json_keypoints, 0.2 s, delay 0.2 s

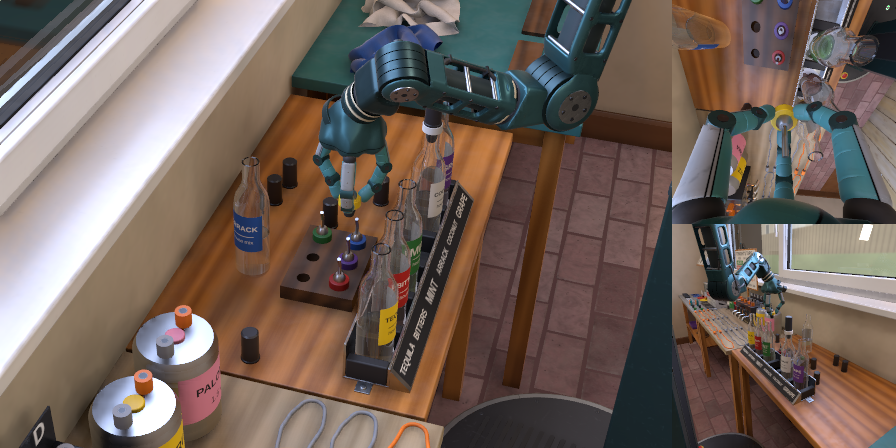R 354 234 240, 1 1 -100, -99 16 -1, 25, tips 0 -20 151, 18 11 152, -18 10 151. Base. Camera -208 1405 1174, 36 -71 -60, -88 -46 3
{"arm": {"points": [353.5, 233.5, 360.3, 376.6, 230.4, 240.4, 332.2, 237.8, 240.1], "thumb": [0.0, -20.5, 151.0], "index": [18.4, 10.6, 151.7], "middle": [-17.9, 10.3, 151.5]}, "base": [0.0, 0.0, 0.000]}

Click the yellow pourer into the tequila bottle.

{"arm": {"points": [286.7, 287.7, 387.7, 301.6, 286.7, 267.7, 271.3, 288.7, 267.7], "thumb": [0.0, 4.4, 136.1], "index": [-14.7, -7.9, 127.4], "middle": [14.0, -8.6, 128.5]}}
